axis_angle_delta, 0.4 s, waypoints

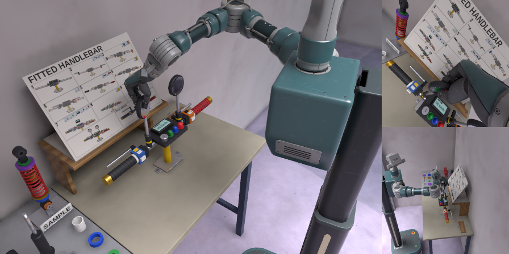R 561 17 345, 1 1 -100, 100 9 1, 10, tips 15 25 124, 21 49 125, 4 51 126, -12 53 121, -28 86 110. Base. Camera -6 695 924, 38 -69 -62, -89 -46 -3

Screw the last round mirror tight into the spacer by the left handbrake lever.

position: -0.2 -0.2 0.1; rotation: -0.03 0.03 -1.00 19.0; gripper: 0.0; thumb: 0.5 4.0 -2.0; index: -0.4 -2.7 -1.5; middle: 0.1 -1.8 -1.0; ring: 0.0 -0.5 -0.2; little: 0.0 -0.1 0.0
base: 0.0 0.0 0.0
